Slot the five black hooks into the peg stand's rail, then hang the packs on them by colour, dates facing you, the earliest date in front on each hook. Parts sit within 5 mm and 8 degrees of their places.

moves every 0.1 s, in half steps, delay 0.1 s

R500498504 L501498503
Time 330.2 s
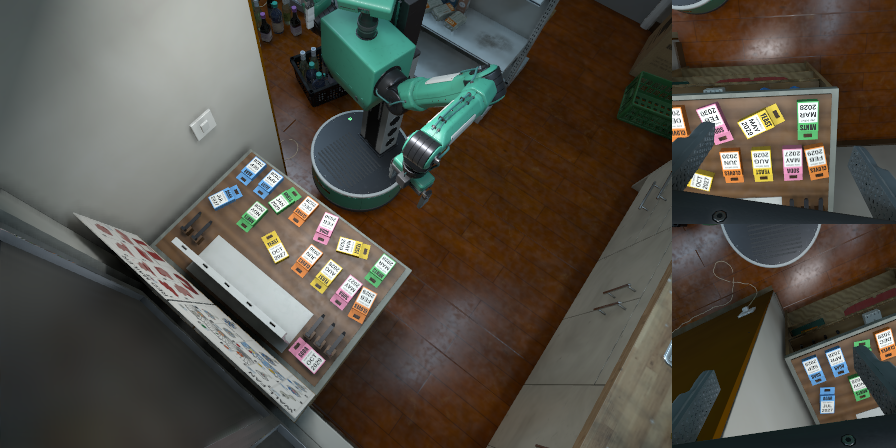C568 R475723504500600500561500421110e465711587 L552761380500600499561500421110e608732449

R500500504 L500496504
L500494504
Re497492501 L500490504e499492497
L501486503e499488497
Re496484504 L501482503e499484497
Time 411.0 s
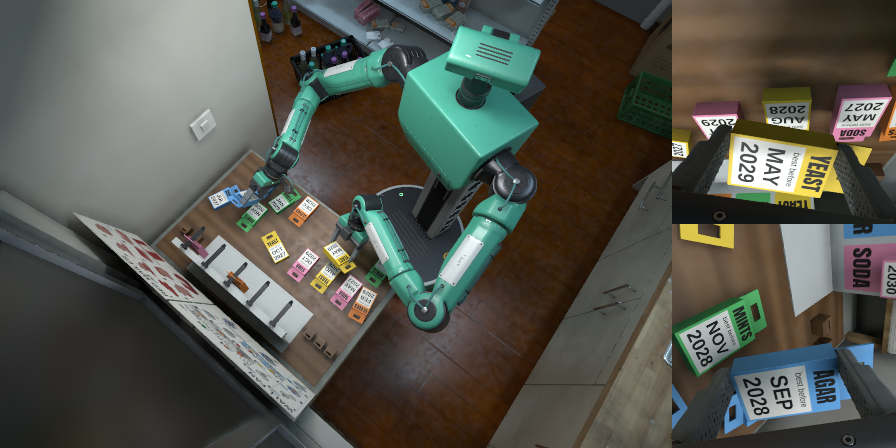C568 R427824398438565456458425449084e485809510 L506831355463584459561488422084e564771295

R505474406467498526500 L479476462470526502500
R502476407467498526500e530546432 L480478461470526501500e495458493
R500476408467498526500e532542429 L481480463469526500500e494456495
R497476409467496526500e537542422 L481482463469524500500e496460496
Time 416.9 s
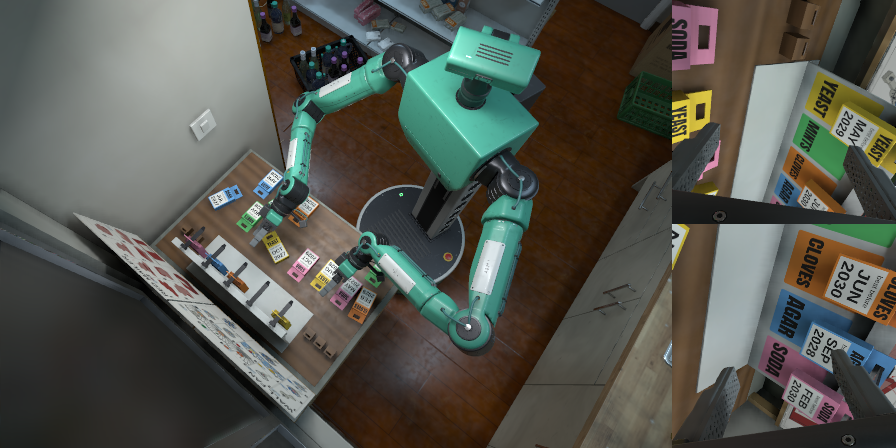C568 R435819363436550441506427432076e478808487 L497820323439567457463428441102e586751279

R558500532536482496500 L584508493532496476500e581478478
R559500525536482496500 L582508484533496474500
R562502518536480496500 L581514478531496473500
R563500509534478495500 L574520475531494475500
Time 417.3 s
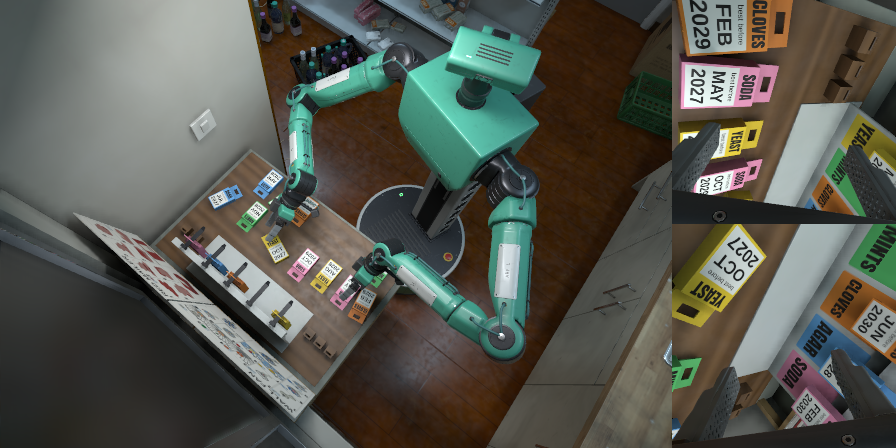C568 R447820370445566449514447416076e474802489 L515822322453584474454452426102e603747275

R563502503533478492500 L568532472531494473500
R564502494533478492500 L554548474530494472500
R561502486531476491500e484476443 L537560481530494472500
R556504477531474491500 L521562490527494473500
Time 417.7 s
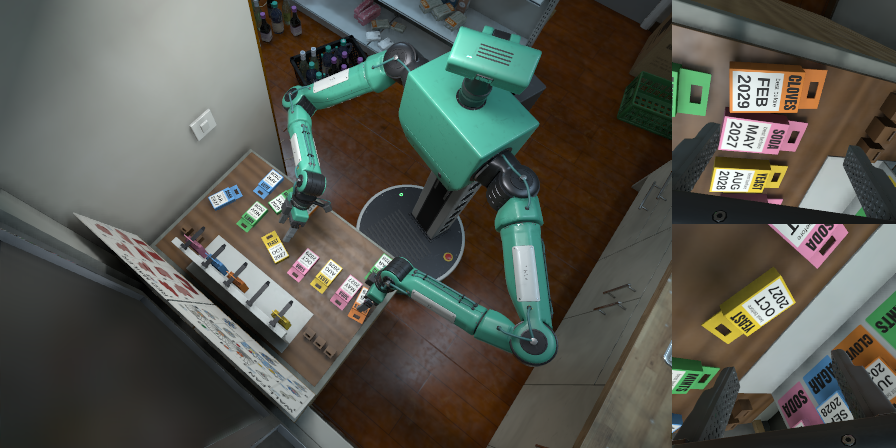C568 R460821370455579459526468409076e471798483 L528828316471595492450478416102e618746273

R552506473530474490500 L509552500522496478500
R547508465529474488500 L504530504513498487500e477508502
R540508460529474488500 Le486500502
R533512456527472487500 L503498504
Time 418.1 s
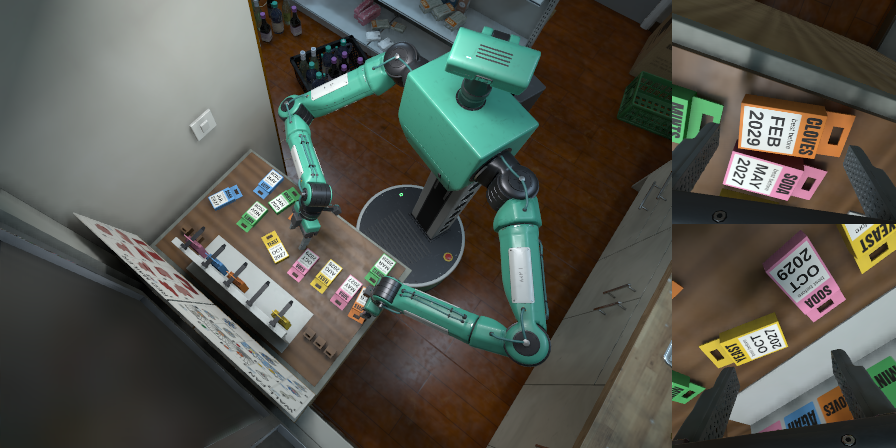C568 R470823364468590470541485410076e469794469 L531839315486599508451500413102e615749273

R524520456525472486500
R511532461525472486500
R501540467523472485500
R498550481522470484500
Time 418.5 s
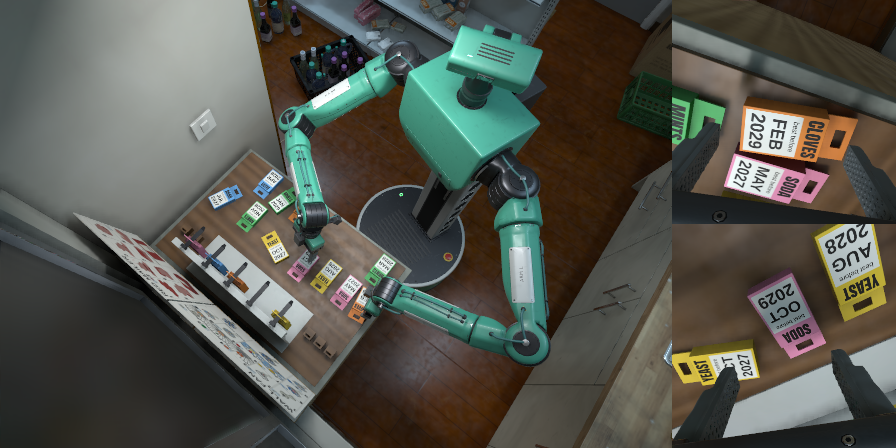C568 R475827354482597483558497419076e470790454 L531839315486599508451500413102e615749273

R500554496520470483500
R503554504517472484500
R504548506514478485500
R503530504509486491500
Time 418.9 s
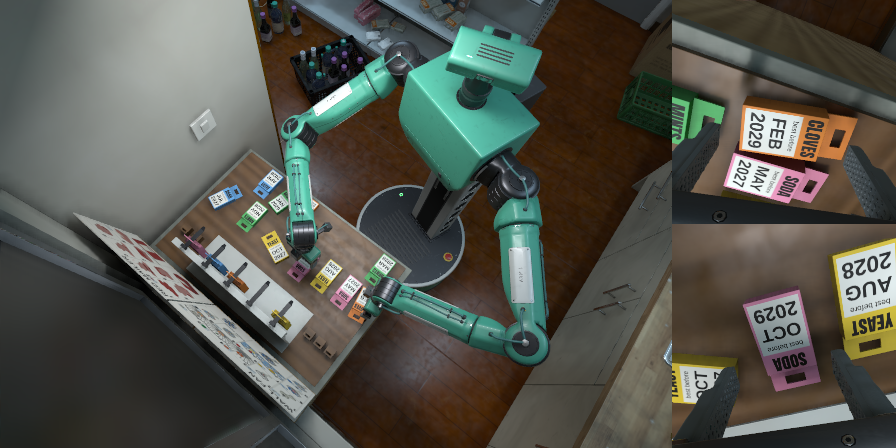C568 R475838352496600496574500432076e473790447 L531839315486599508451500413102e615749273

R501510503
hold
hold
hold
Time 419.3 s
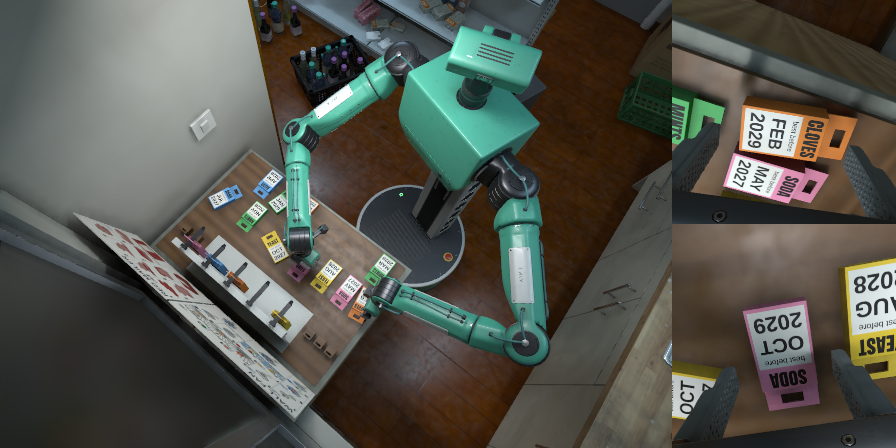C568 R475842352500600500578500437076e474791445 L531839315486599508451500413102e615749273

R501528503 L502530501499498497500
R500554504 L502558501
R502558505 L502560501499500497500
R501536503 L499538502
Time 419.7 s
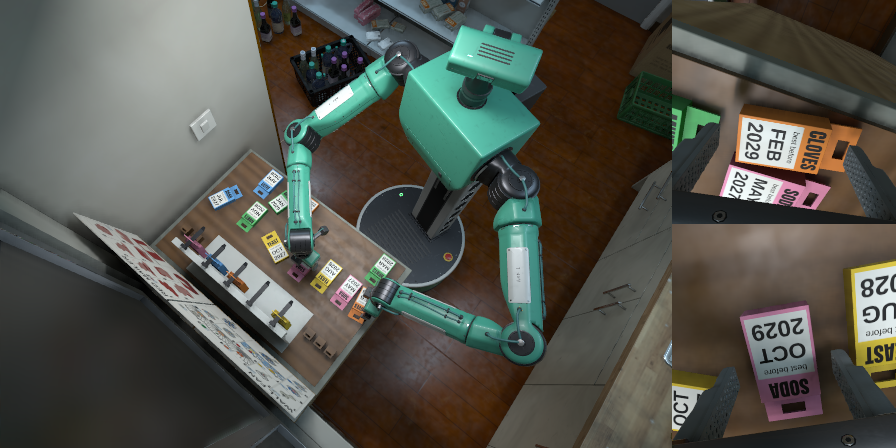C568 R475848352500600500578500437076e475793446 L531845315487599507452500412102e613751274

R501516503 L501516503
R501504503 L503504504
hold
R501498503500502500477 L501498503500500500480
